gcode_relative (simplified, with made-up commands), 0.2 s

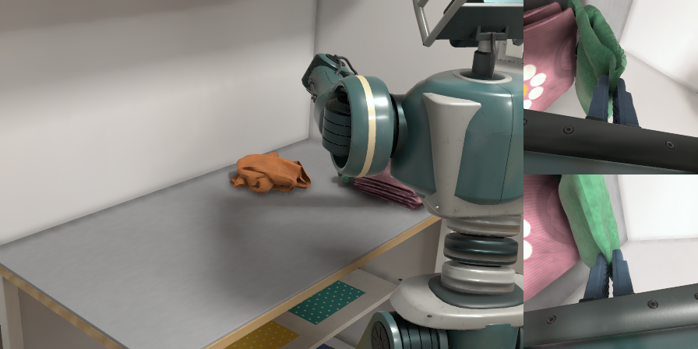R 652 -121 948, 64 61 -46, 35 30 89, 7. L 577 -27 947, 87 23 -43, 36 30 88, 7. Base. Camera -1138 597 1545, 91 -16 -37, -16 -99 4

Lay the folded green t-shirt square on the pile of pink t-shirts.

T1 G91 G1 X-11.4 Y-9.2 Z-12.3 A-0.5 B0.9 C-0.1 S4.1
T2 G91 G1 X-11.7 Y-8.9 Z-13.1 A-0.5 B0.8 C-0.1 S4.1
